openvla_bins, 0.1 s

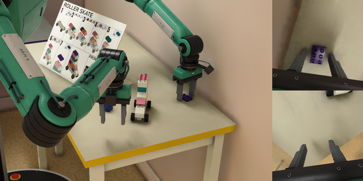R -74 95 1379, -1 88 47, 99 6 -9, 54. L 192 20 1661, -4 88 47, -79 27 -55, 54. Base. Camera 799, 3 -88 -47

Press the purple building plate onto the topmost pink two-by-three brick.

128 128 128 128 128 128 126 128 128 128 128 128 128 33 128 128 128
